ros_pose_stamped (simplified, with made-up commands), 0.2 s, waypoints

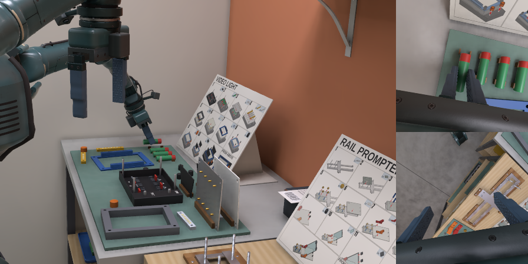R 333 -270 409, 0 0 -100, 43 90 0, 110. L 409 720 46, 41 11 -90, 25 -97 0, 17. Base. Camera 421 -1160 620, 8 96 -28, 100 -7 4
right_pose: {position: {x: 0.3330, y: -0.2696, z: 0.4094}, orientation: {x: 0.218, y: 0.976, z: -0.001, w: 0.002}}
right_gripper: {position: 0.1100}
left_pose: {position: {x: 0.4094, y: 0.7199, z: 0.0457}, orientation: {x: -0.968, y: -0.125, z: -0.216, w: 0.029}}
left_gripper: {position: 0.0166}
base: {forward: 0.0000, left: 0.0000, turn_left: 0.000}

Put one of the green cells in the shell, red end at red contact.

right_pose: {position: {x: 0.3327, y: -0.2698, z: 0.4091}, orientation: {x: 0.218, y: 0.976, z: -0.001, w: 0.002}}
left_pose: {position: {x: 0.3684, y: 0.6960, z: 0.0587}, orientation: {x: -0.968, y: -0.125, z: -0.216, w: 0.029}}
left_gripper: {position: 0.0005}
